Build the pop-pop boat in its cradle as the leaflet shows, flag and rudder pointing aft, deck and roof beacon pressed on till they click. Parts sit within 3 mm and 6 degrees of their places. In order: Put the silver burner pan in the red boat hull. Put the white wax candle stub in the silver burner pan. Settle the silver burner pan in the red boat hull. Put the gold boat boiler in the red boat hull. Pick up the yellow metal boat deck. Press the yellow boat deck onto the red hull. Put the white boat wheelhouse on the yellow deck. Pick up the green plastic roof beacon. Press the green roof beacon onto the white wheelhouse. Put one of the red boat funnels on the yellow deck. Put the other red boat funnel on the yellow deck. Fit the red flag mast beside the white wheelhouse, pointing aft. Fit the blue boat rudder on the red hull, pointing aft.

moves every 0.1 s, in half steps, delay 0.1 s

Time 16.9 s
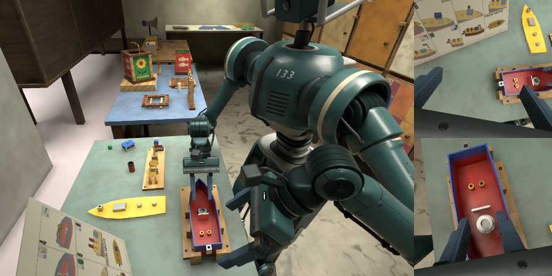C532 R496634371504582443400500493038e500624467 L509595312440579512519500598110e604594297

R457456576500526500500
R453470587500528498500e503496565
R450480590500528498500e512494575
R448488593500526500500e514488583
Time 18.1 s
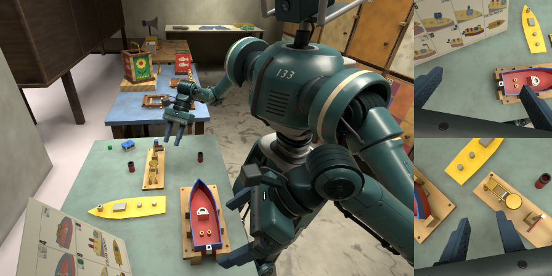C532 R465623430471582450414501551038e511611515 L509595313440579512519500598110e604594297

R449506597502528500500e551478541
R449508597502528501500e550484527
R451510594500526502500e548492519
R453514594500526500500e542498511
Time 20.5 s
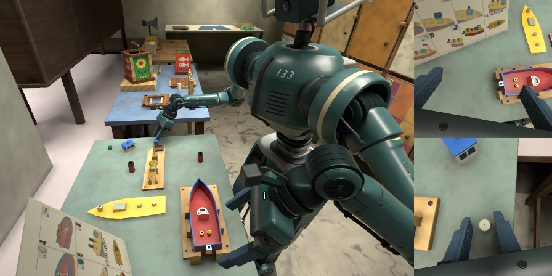C532 R437655484447582477459500591032e537614519 L509595313440579512519500598110e604594297

R500500500500500500468
hold
hold
hold
hold
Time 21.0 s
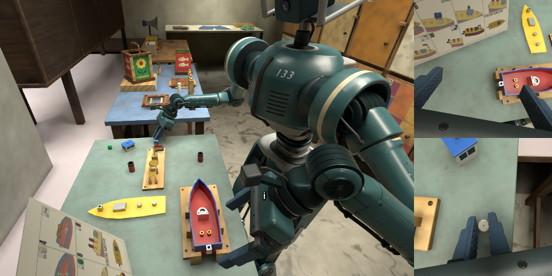C532 R437655484447582477459499591015e537614519 L509595313440579512519500598110e604594297

hold
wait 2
R501466498500494500500
R506432490500488500500
R513412476500480500500
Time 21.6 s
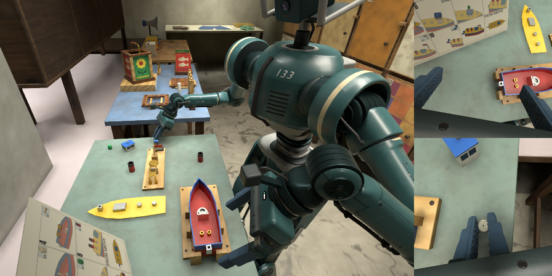C532 R437652484448582476458500591014e537613520 L509595313440579512519500598110e604594297

R519408460500474500500
R529418442500472498500
R537432423500472498500
R542450412500472500500
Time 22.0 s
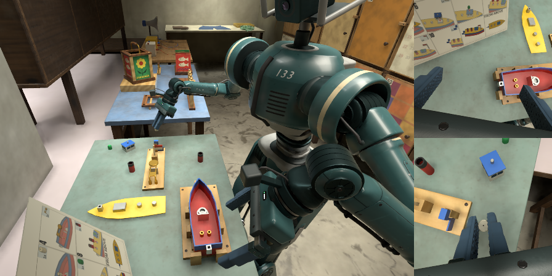C532 R442633475453582467442499582014e532606526 L509595313440579512519500598110e604594297

R547462406498474500500
R548474402498474500500
R550480400500472500500
R550486401500472498500
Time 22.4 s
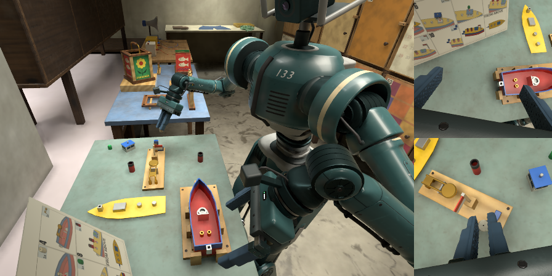C532 R452624454460582459427499568014e524604527 L509595313440579512519500598110e604594297

R550490401498474499500e443516467
R552492399498474500500e443528452
R552492399500472500500e442532438
R552496399500472500500
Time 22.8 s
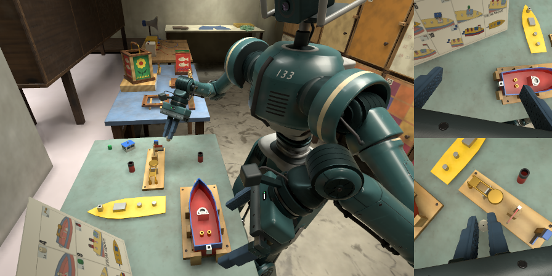C532 R463622432470582451415499552014e511607520 L509595313440579512519500598110e604594297

R551498397498472499500
R552500399498474499500
R552502401500474500500
R554504401500472500500
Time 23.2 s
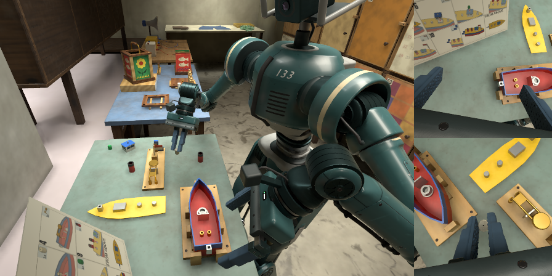C532 R475621410481582446406500533014e500615502 L509595313440579512519500598110e604594297

R553506403500472500500
R553512403500474500500e490522406
R553518403500474500500e499518410
R550528410500474500500e503512425
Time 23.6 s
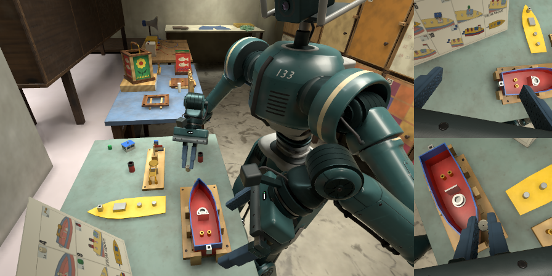C532 R486623388492582444401500513014e495620481 L509595313440579512519500598110e604594297

R546542417498472500500e507508443
R536552436498476499500e512510466
R524554461500482498500
R512536483500490498500
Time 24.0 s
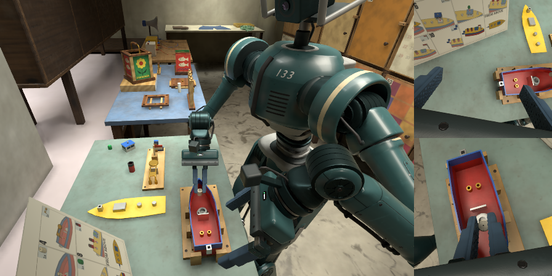C532 R496631370503582443400500493014e496622467 L509595312440579512519500598110e604594297

hold
hold
hold
R498500500500500500500
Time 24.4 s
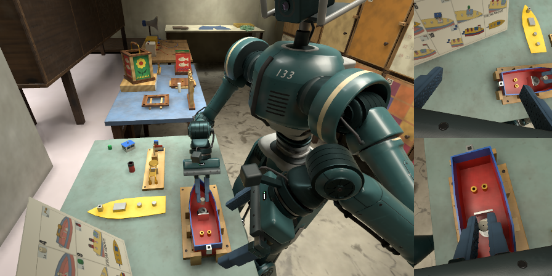C532 R498636368507582443401500489014e497623467 L509595313440579512519500598110e604594297

R498504500
R500518502
R502534501
R500538502
R500534502
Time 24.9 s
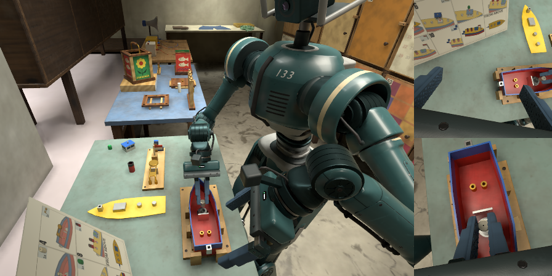C532 R498640368507582443401500489014e498624468 L509595313440579512519500598110e604594297

R502520500
hold
hold
R500500500
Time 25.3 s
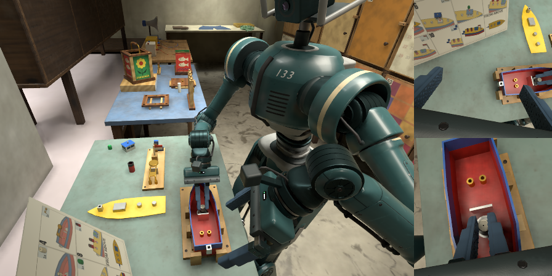C532 R498644368506582443401500489014e500624470 L509595313440579512519500598110e604594297

hold
R500502500
R500504500
R500506500
R500506500
R500508500
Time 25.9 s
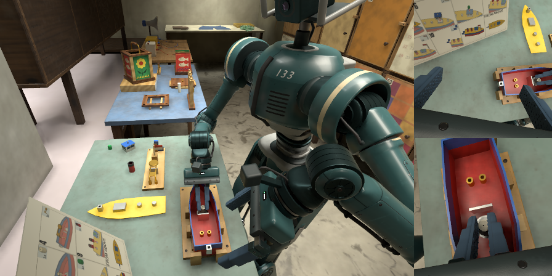C532 R498645368506582443401500489014e500624470 L509595313440579512519500598110e604594297

R500510500
hold
hold
hold
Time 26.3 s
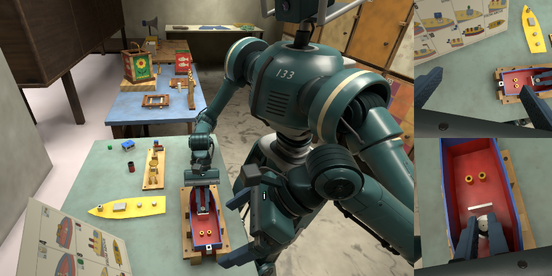C532 R498647368506582443401500489014e500625470 L509595313440579512519500598110e604594297

R498506500
R498512500
hold
hold
R500506502500500500510
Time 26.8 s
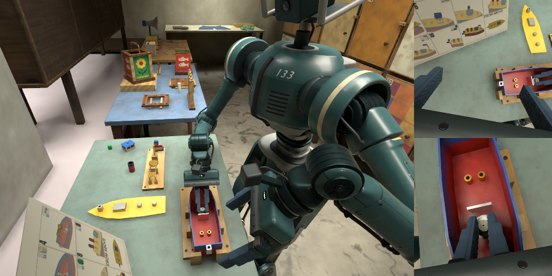C532 R498648368506582443401500489014e500625471 L509595313440579512519500598110e604594297

R500506502500500500508
hold
hold
hold
hold
